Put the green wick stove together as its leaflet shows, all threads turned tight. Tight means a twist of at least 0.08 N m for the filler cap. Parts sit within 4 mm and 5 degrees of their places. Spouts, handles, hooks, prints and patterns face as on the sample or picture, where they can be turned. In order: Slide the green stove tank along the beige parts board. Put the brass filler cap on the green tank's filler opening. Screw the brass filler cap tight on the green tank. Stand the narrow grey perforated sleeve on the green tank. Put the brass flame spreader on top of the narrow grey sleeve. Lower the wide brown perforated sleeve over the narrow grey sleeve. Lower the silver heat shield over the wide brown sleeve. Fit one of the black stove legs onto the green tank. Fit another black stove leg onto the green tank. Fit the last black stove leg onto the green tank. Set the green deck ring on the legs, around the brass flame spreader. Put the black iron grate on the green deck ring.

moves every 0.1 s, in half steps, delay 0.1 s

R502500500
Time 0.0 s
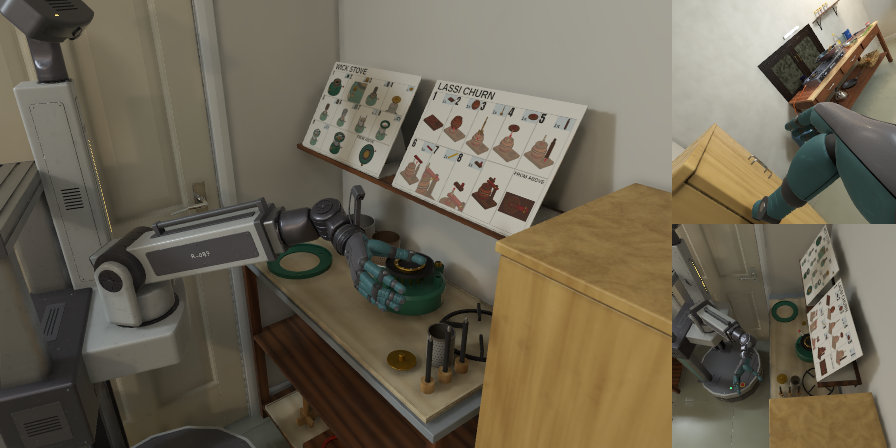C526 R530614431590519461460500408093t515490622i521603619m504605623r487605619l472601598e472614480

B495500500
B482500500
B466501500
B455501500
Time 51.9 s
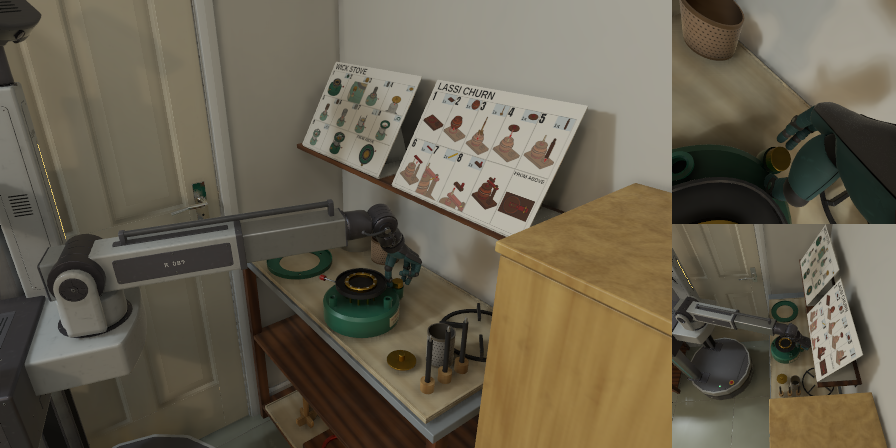C526 R538691548486598489576518563044t515518622i524577623m506577623r492532578l482532571e502636526

R498500500500444502500
R498500500500454502500
R500500500500466500500
R500500498500476500500
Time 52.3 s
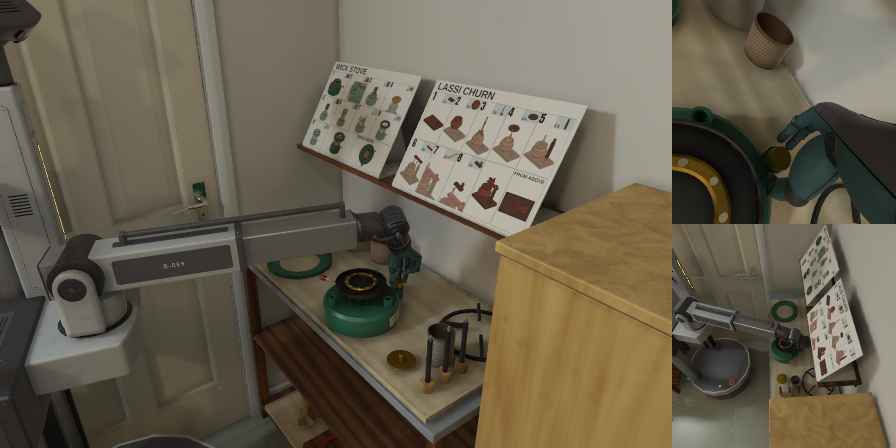C526 R538691548491598484544518588044t515518622i524577623m506577623r492532578l482532571e509636523

hold
hold
R502500500500500500500
hold
Rt500502500i500499500m500498500
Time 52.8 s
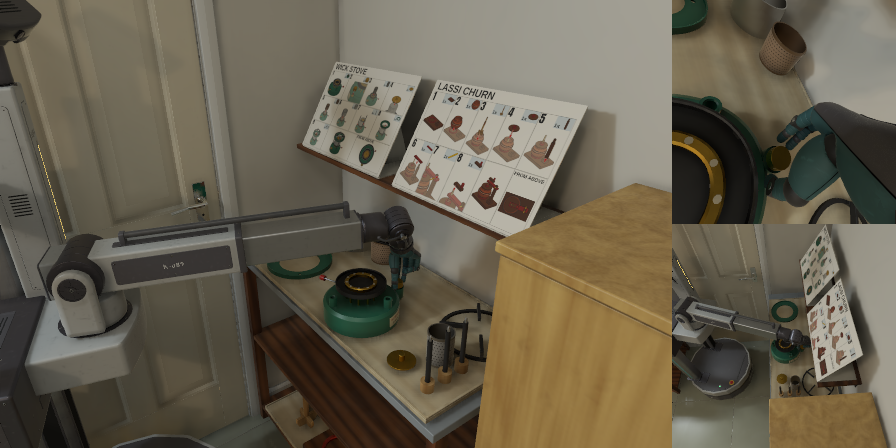C526 R538691547493598483534518592044t515518622i524577623m506577623r492532578l482532571e511636523

Rt500505500i500495500m500495500
Rm500495500
Rt500504500m500495500
Rt500504500i500497500m500495500
Rt500504500m500495500
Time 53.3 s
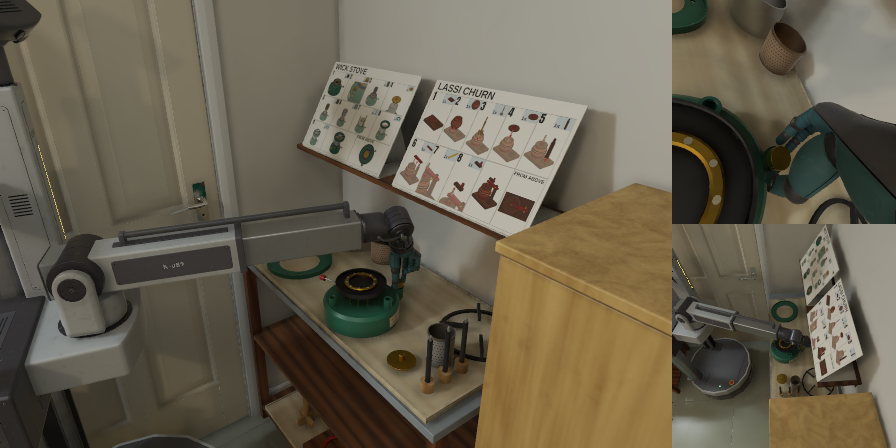C526 R538691547493598483534518592035t515522622i524573623m506572623r492532578l482532571e511636523

Rt500504500m500495500
Rt500504500i500498501m500495500
Rt500499500i500498501m500499500
Rt500499500i500496500
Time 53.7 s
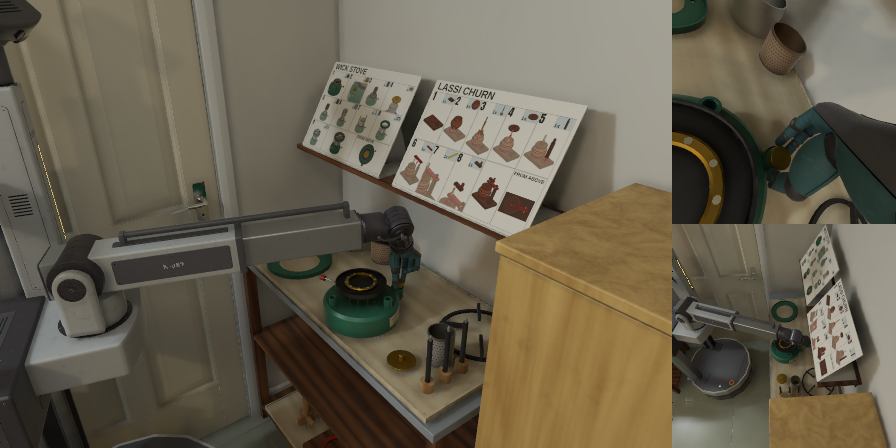C526 R538691547493598483534518592028t515526622i524571623m506567623r492532578l482532571e511636523

Ri500493499
Ri500492499
Rt500504499i499497500m500497499
Rt501511497i499495499m500494498r500499497l501499498
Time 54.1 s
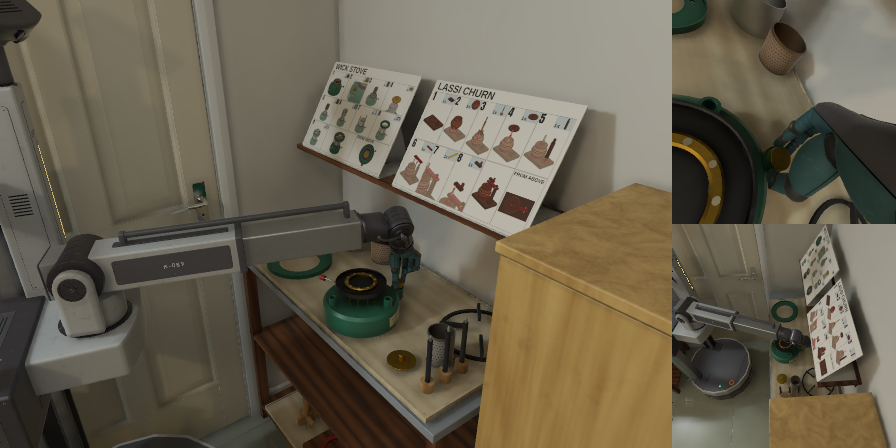C526 R538691548493598483534518592027t515525622i525566623m506567623r492532578l482532571e511636523

Rt502517495i498492498m500492497r500499496l501499496
Rt502517495i499490498m500491497r500499496l502499496
Rt501511497i499493498m500494498r500499496l502499496
Rr500499496l502500496
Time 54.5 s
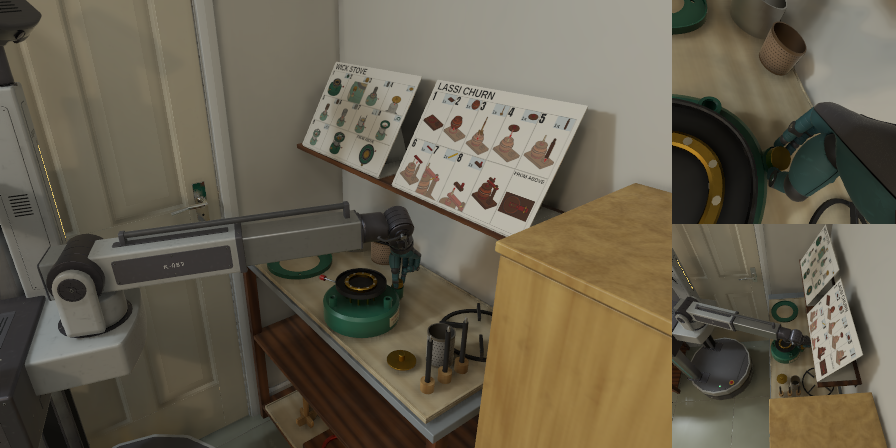C526 R538691548493598484534518592024t515527622i524566623m506566623r492531575l483531567e511636523

Rr500499496l501499496
Rr500499496l501499496
Rr500499496l500499496
Rr500499496
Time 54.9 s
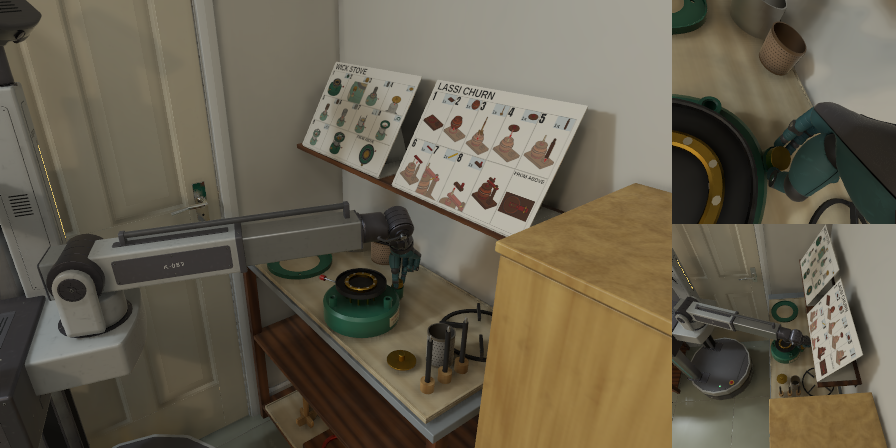C526 R538691548493598484534518592024t515527622i524566623m506566623r492529570l484530561e511636523

Ri499493499r500499496
R498498498r500499496l501501498
hold
Rt501511497m500493497r500500497
Rt501513496i498491498m500492497
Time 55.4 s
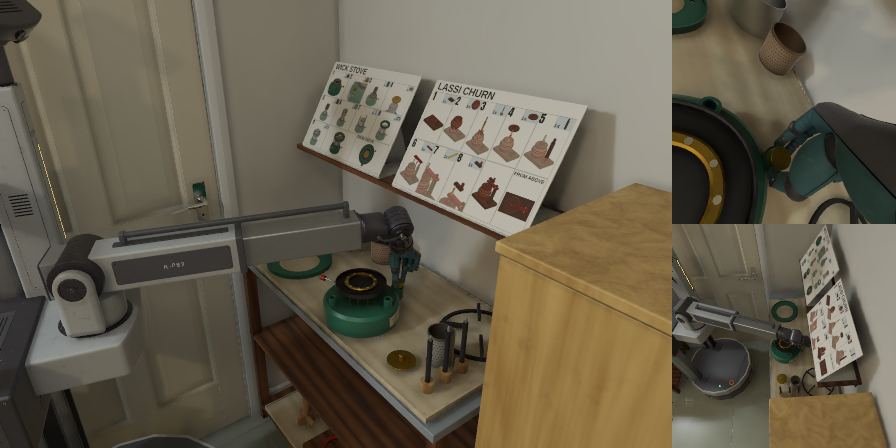C526 R538691548493598484534518592024t515527622i524566623m506566623r492528565l484531557e511636523

Rt501515496i498490498m500491497r499501498
Rt501515495m500490496r499501498
R500498498500502502500
R500498498500508502500r500500498
R500498498500518500500
R500498498500528500500
R500498498500536500500
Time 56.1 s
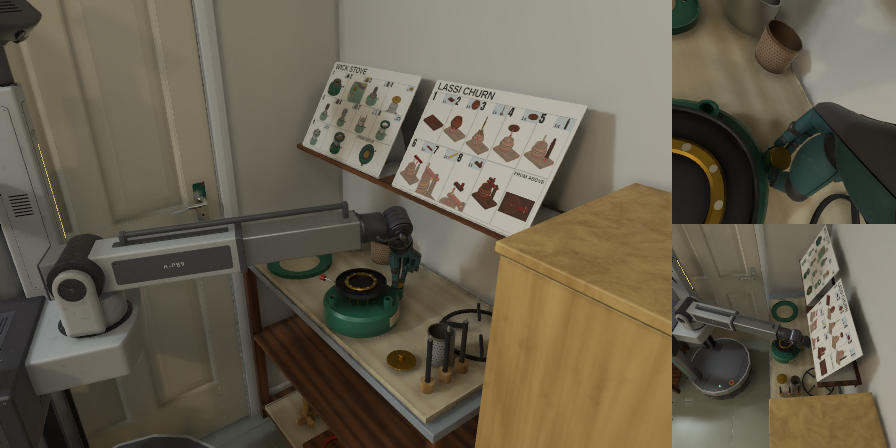C526 R538691548492598484538518591024t514527622i524566623m506566623r492529565l483531557e510636523

R502498498500542500500
R502498496498546500500
R502498496498548500500t504512497i499492498m499491497
R502498496500550500500t504514496i499491498m499490497
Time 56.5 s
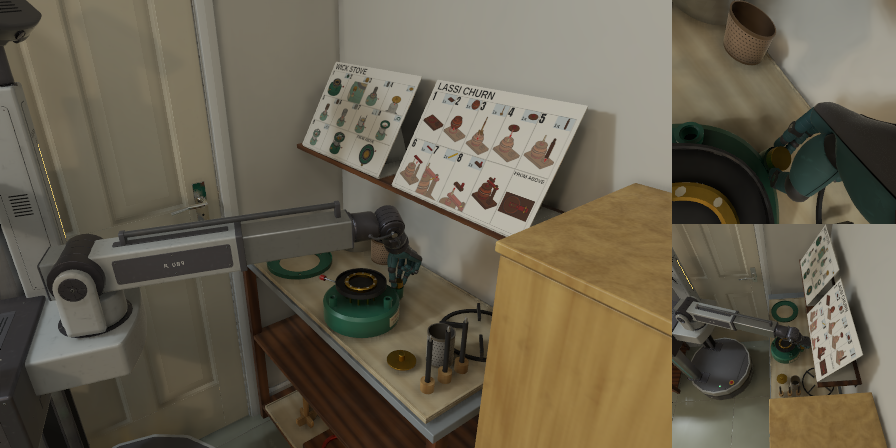C526 R538691547487598487565518574024t513527621i524566623m507566623r492529564l483531557e505636525

R500498496500550500500t504515496
R500498498498548500500t503513496
R500498498498548500500t503515495m500490496
R500498498500548500500
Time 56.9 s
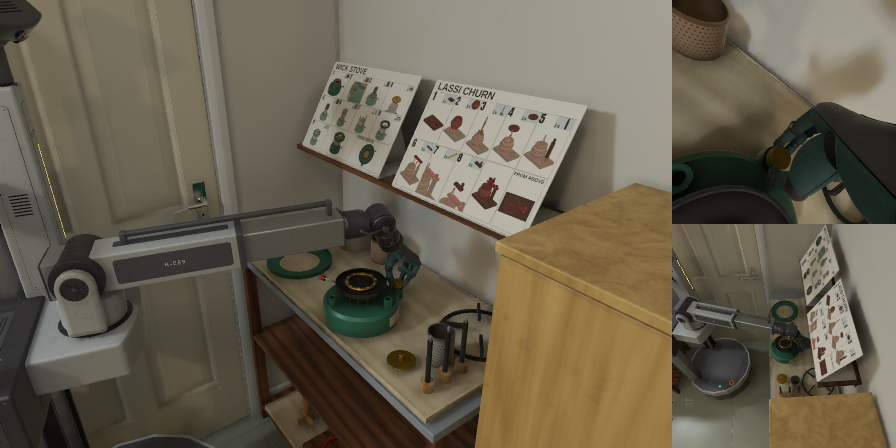C526 R538691547483598492587518546024t515527622i524566623m506566623r492529564l483531557e500636528

R500498498500548500500t502513496m500491496
R500498496498548500500t502515495m499490496
R500498498498548500500
R500498498500544500500t502513496
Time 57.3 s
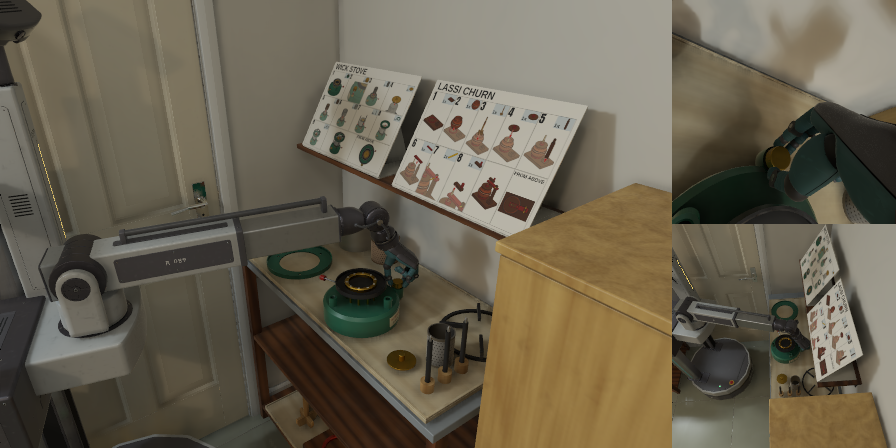C526 R538691547482598498598518512024t515527622i525566623m506566623r492529564l483531557e496636533

R500498496500538500500t502510497i498493498m500493497
R500498498500532500500m500493498
R500498498500524500500t502511497
R500498498500514502500t502510497
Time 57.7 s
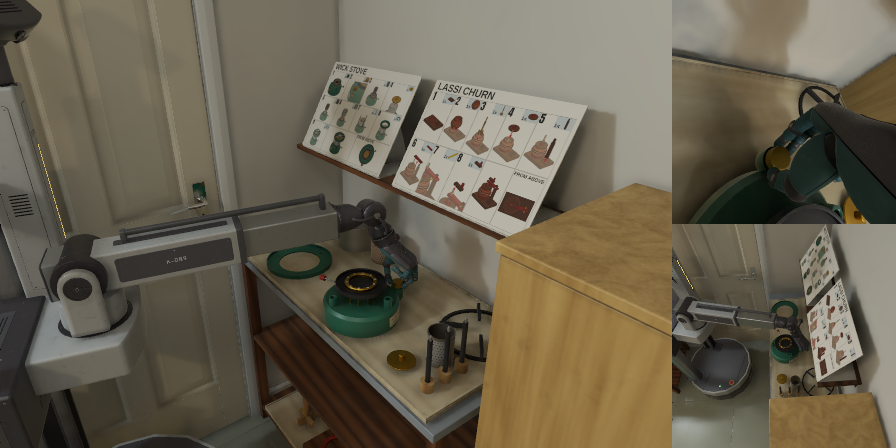C526 R538691547483599503597517483024t515527622i524566623m506566623r492529564l483531557e495636538

Ri499493499
hold
hold
Rt500505499i499496499m500497499r500500499l500500501
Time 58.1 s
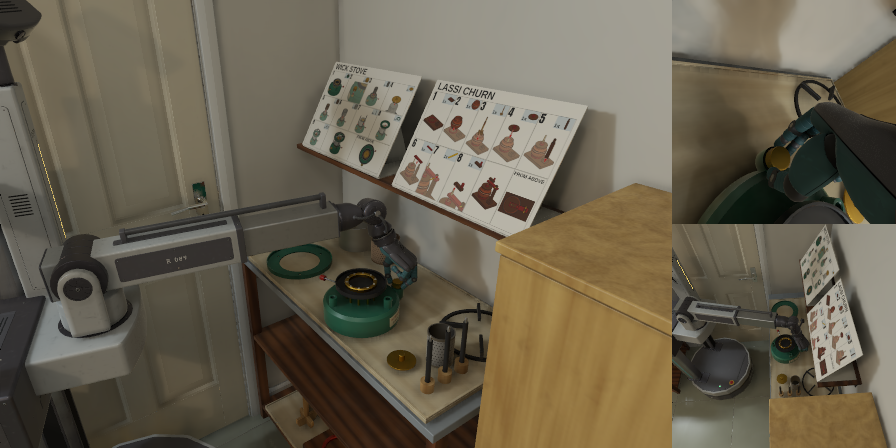C526 R538691547483598504596518477024t516527622i524566623m506565623r492529564l483531557e496636539

Rt499500500i500500499m500500499r500500501l500500501
Rt500499500i500501500m500501500r499500500l501500500
Rm500501500r500500499l501500500
Rt500499500i500501500m500501500r500500499
Rt500499500m500502500
Rt500495500i500505500m500505500r500500501l500500501
Rt500492500i500508500m500509500r500500504l499500505
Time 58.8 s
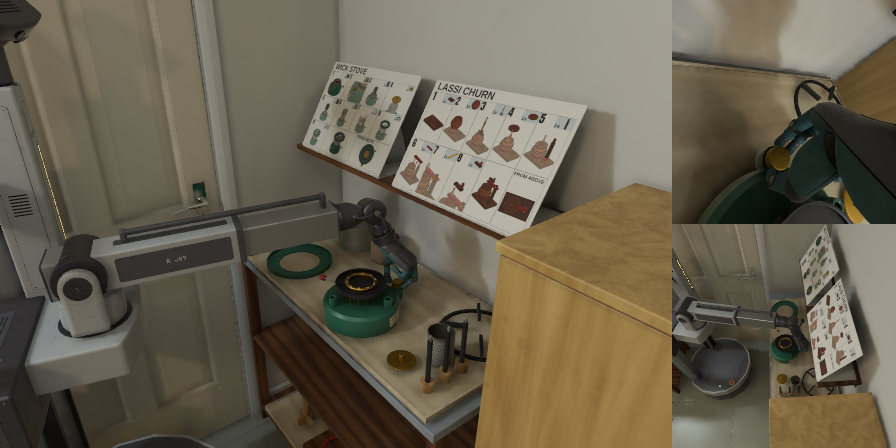C526 R538691547482598504596518477028t515525622i524568623m506567623r492529565l483531557e496636539

Rt500494500m500508500r499502509l500499507
Rm501505500l500501509
Ri500502500r499501506l500501505
Rr500501503l500501503
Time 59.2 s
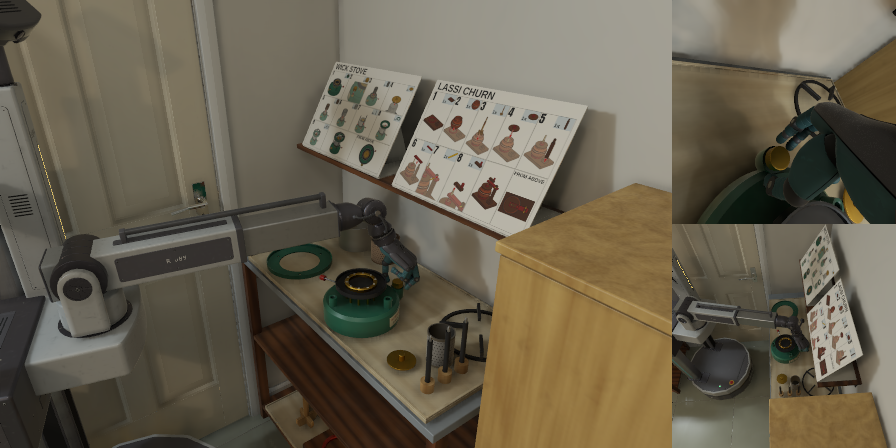C526 R538691547482598504596518477043t515518622i524576623m506576623r492530573l483530563e496636539

Rr500501503l500501502
Rl500501502
Rl500501505
Rr500500501
Rl500501502
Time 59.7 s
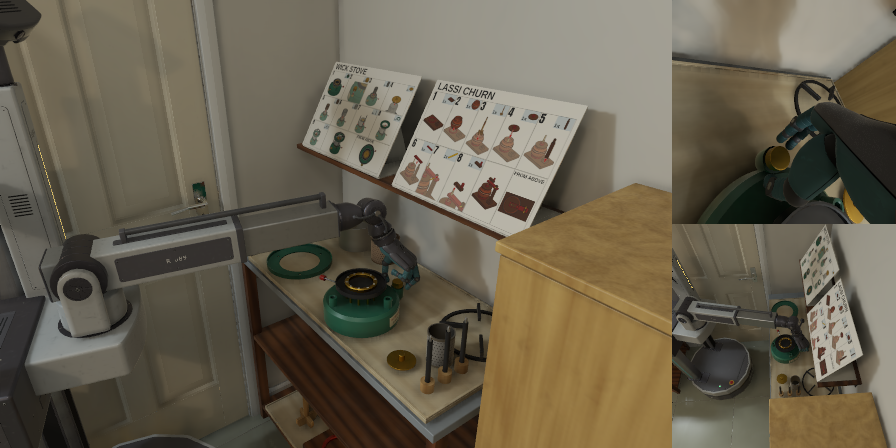C526 R538691547482598504596518477044t515518622i524577623m507577623r492531578l482532569e496636539

R502500500500496500500l500501501
R502500500500488500500
R502500500500476500500l500500501
R500500500500464500500
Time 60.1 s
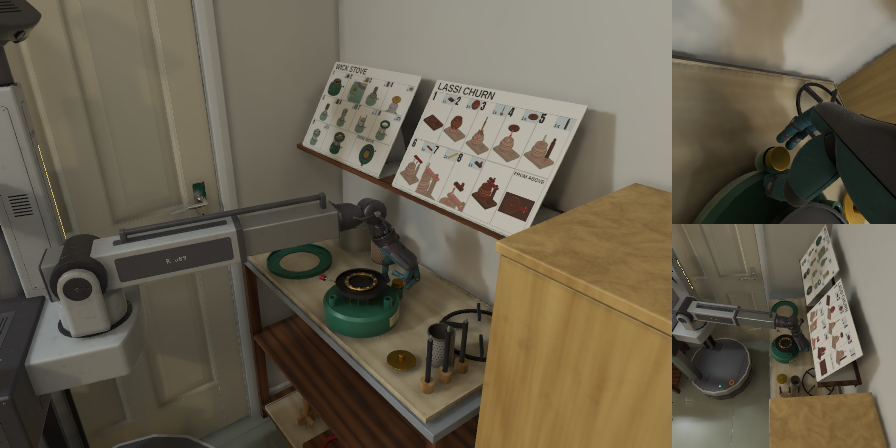C526 R538691547482598503596518481044t515518622i524577623m507577623r492531578l482532570e496636538

R500500500500452500500
R500500502500442500500
R500500500500438500500
R500500500502438500500
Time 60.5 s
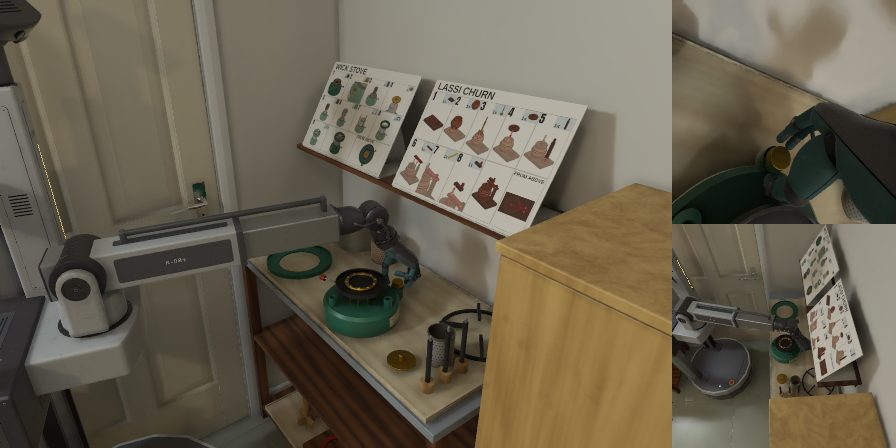C526 R538691547482598496596518520044t515518622i524577623m507577623r492531578l482532570e497636533

R500500500502438500500
R500500500500436500500
R500500502500436500500
R500500500500436502500
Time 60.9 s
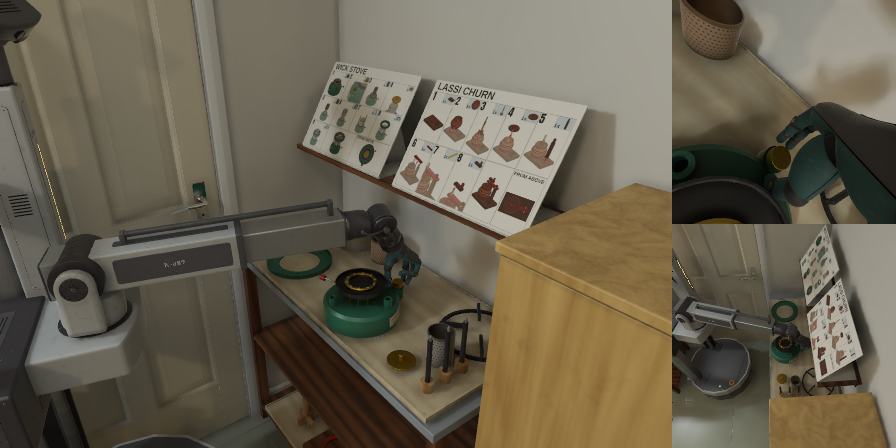C526 R538691547486598489576518562044t515518622i524577623m507577623r492531578l482532570e501636527

R500500500500440502500
R500500500500448500500
R500500500502458500500
R500500498502470500500
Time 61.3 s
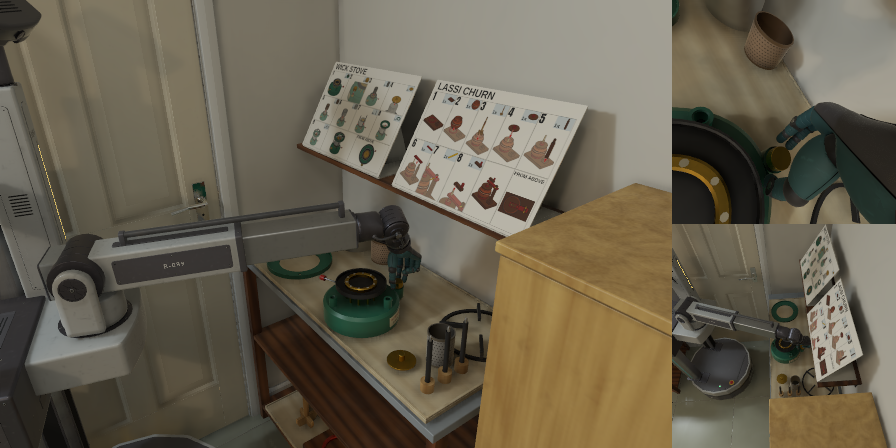C526 R538691548492598484544518588044t515518622i524577623m507577623r492531578l482532570e508636524

R500500498500482502500
hold
hold
Rt500502500i499498500m500498500
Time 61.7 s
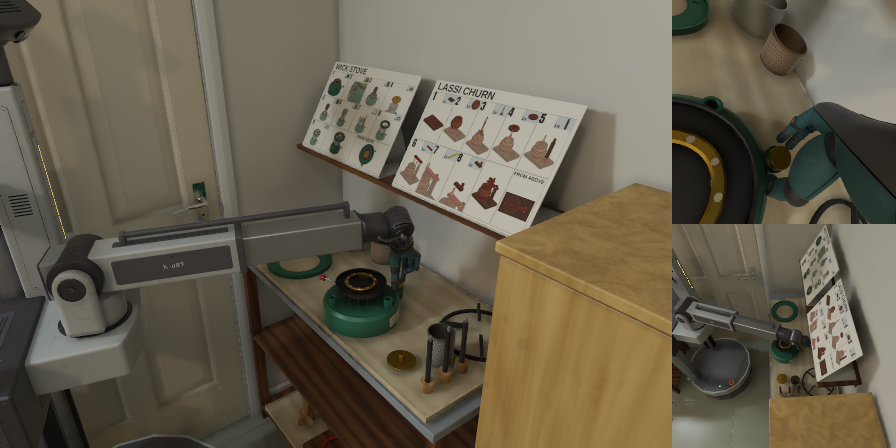C526 R538691547493598484534518592044t515518622i524577623m507577623r492531578l482532570e511636523

Rt500505500i499495500m500495500
Ri500495500m500495500
Rt500505500i500495500m500495500
Rt500504500i500495500m500495500
Rt500504500i500495500m500495500
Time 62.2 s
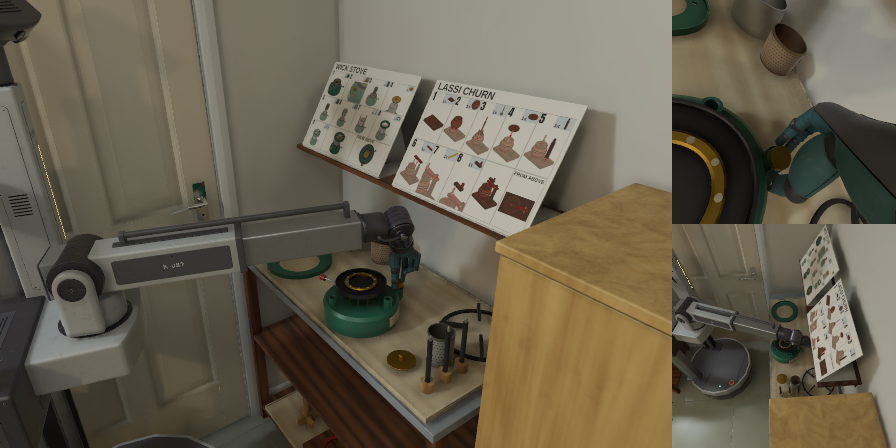C526 R538691547493598484534518592033t515523622i524571623m506571623r492531578l482532570e511636523

Rt500504500i500495500m500495500
Rt500504500i500499500m500499500
Rt500505500
Rt500505498i500495499m500495498r500500499
Rt501511496i499491498m499491497r500499496l501499497
Rt501516494i499489498m499489496
Rr500499496l502499496
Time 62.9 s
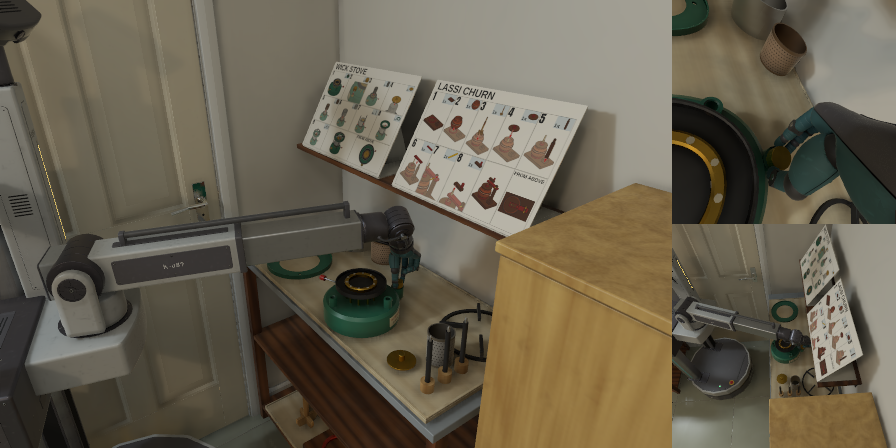C526 R538691547493598484534518592024t516528622i524567623m506567623r492531577l482532569e511636523

Rr500499496l502500496
Rt501513496i498492498m500492497r500499496l502500496
Rt500510497i498494499m500493498r500499496l501499496
Rr500499496l500499496
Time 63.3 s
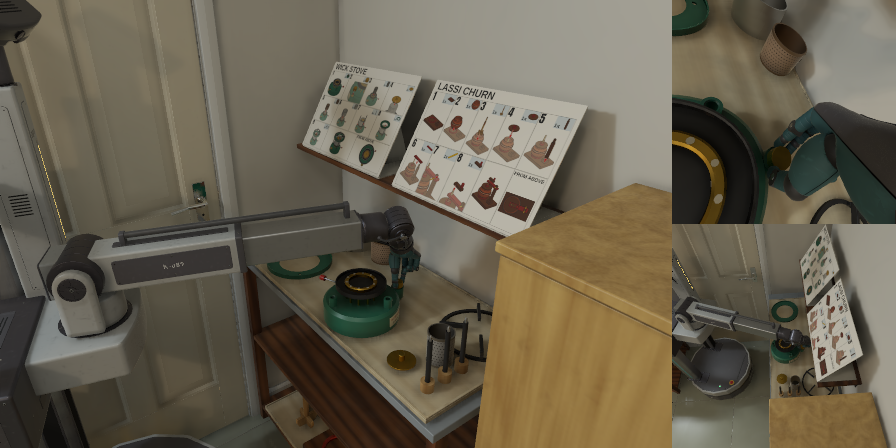C526 R538691547493598484534518592024t516528622i524566623m506567623r492530573l484531563e511636523

Ri499493499r500499496l500499496
R502500498500506500500r500499496
R502500498500514500500r500499496l501501498
R502500498500524500500t501511497i499492498r500500496
